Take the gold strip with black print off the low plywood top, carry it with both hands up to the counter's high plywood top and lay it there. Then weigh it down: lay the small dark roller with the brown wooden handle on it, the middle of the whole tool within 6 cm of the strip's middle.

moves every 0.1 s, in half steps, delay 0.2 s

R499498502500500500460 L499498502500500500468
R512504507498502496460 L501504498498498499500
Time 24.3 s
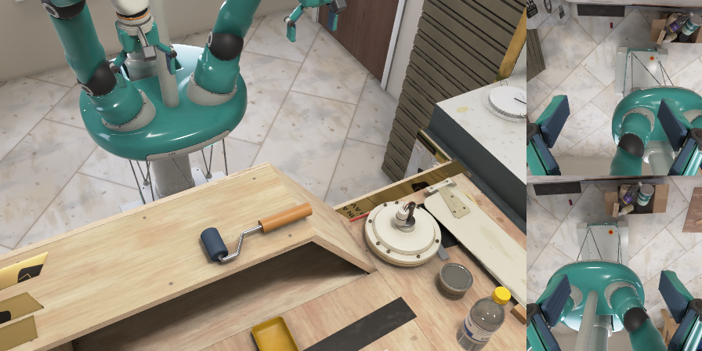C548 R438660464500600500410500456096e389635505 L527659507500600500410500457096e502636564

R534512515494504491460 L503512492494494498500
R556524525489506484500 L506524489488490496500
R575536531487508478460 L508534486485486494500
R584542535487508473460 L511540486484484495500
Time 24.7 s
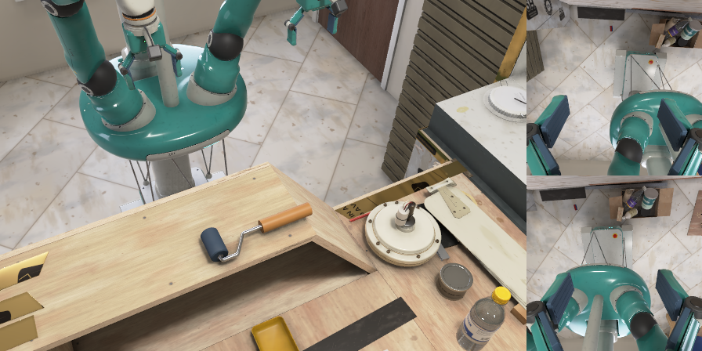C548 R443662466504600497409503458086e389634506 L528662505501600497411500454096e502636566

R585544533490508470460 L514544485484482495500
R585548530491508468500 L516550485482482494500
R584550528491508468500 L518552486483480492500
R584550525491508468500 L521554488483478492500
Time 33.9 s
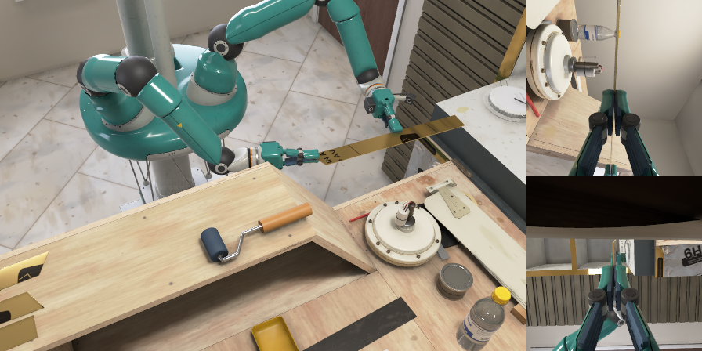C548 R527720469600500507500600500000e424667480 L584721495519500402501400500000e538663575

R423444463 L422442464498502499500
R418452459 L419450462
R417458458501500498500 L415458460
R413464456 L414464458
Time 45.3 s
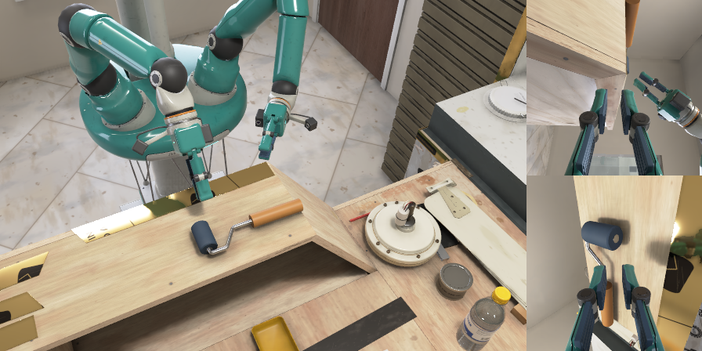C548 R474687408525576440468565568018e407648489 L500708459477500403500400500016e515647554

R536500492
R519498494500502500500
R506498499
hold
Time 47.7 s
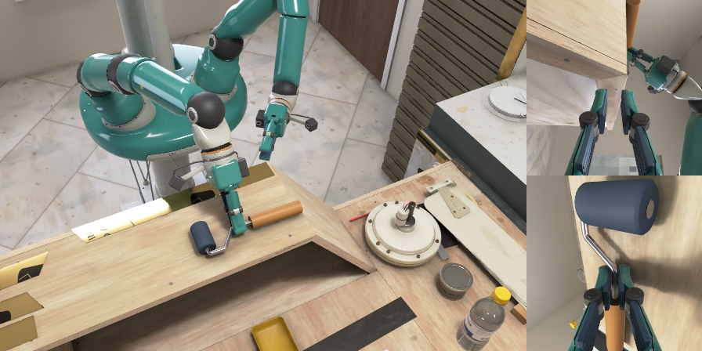C548 R487699397524580445465560572007e424668480 L500708459477500403500400500016e515647554

R490484510
R477470518
R453458527
R427458538
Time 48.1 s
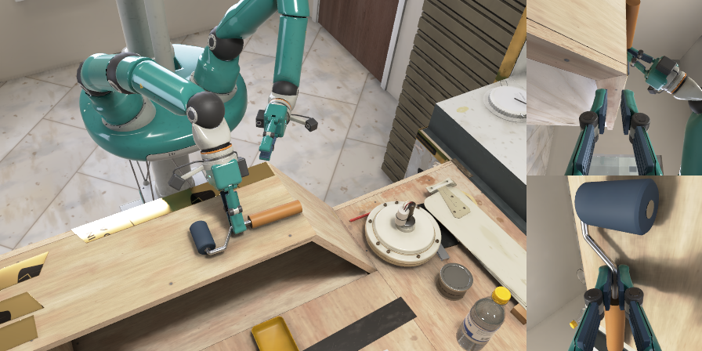C548 R486698398524580445465560572007e422666480 L500708459477500403500400500016e515647554

R411468539
R408482536
R408496534502498501500
R410506530
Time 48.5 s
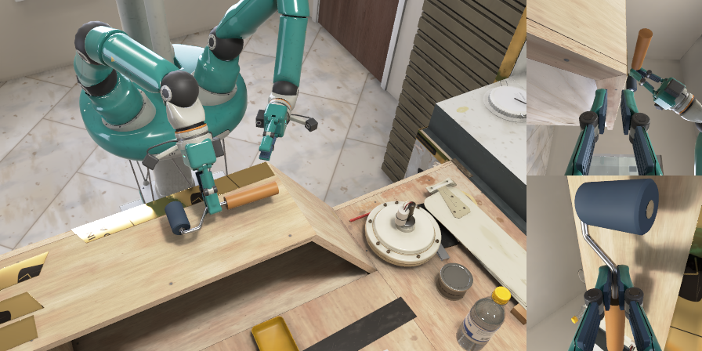C548 R469690405525579445465561571007e401646489 L500708459477500403500400500016e515647554

R424514526
R443522520
R463524513
R481520508
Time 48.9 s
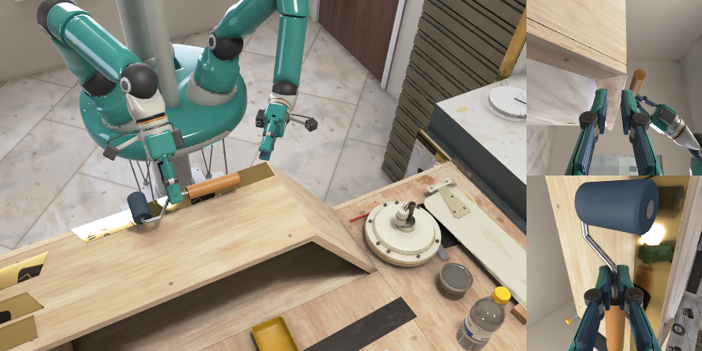C548 R451693411525580445464560571007e385640495 L500708459477500403500400500016e515647554

R492512504
R499504502500500500510
R500498500500500500508
R500496500
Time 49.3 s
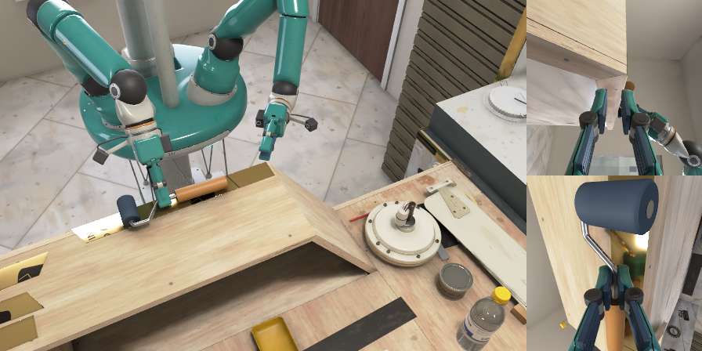C548 R447697413525580445464560571007e384639495 L500708459477500403500400500016e515647554

hold
R500498500
hold
hold
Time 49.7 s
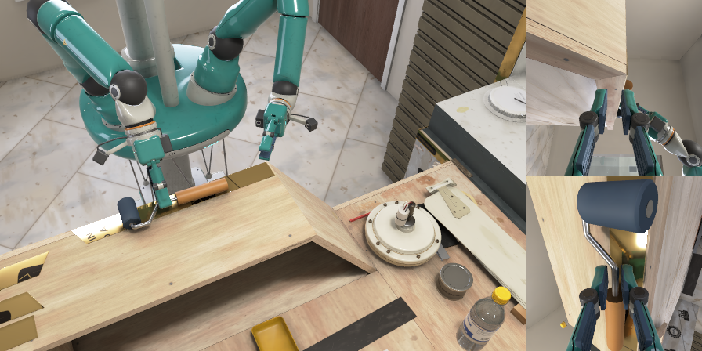C548 R448697412525580445464560571015e384639495 L500708459477500403500400500016e515647554

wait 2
R495480514
R487460528
R479438544
R473426560
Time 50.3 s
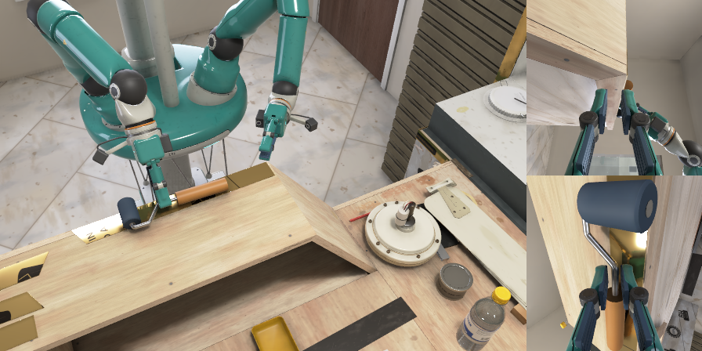C548 R447696413525580445464560572015e383639496 L500708459477500403500400500016e515647554

R466428572
R464436575
R469454565
R478472546
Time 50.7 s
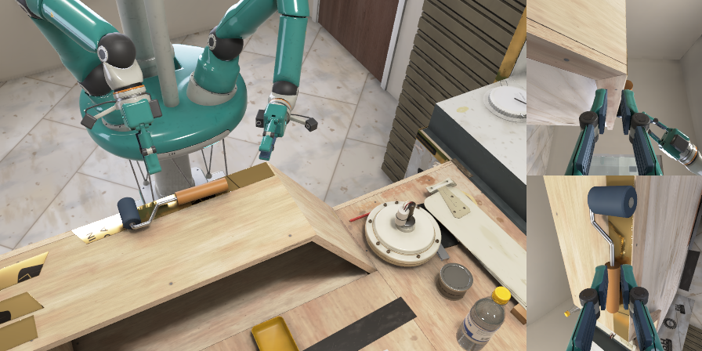C548 R442682426525580445464560571015e375634507 L500708459477500403500400500016e515647554

R489486522
hold
R500498500
hold
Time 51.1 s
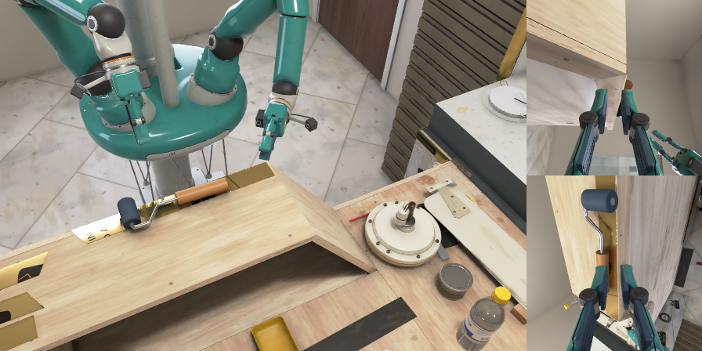C548 R437675436525580445464560571015e368632514 L500708459477500403500400500016e515647554

hold
hold
hold
hold
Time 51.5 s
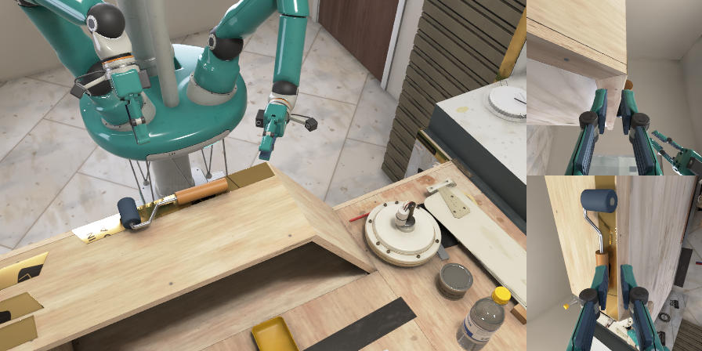C548 R437675436525580445464560571015e368632514 L500708459477500403500400500016e515647554

hold
hold
hold
hold
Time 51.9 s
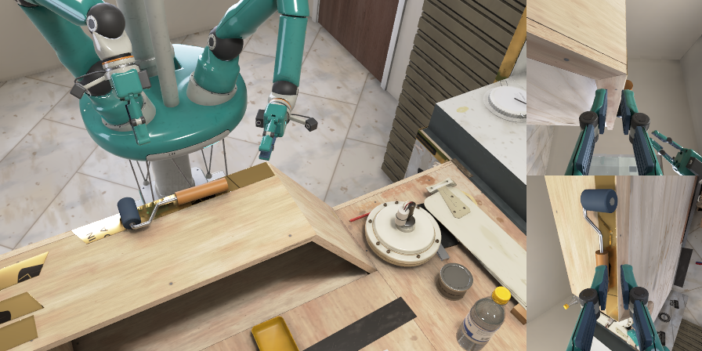C548 R437675436525580445464560571015e368632514 L500708459477500403500400500016e515647554

done
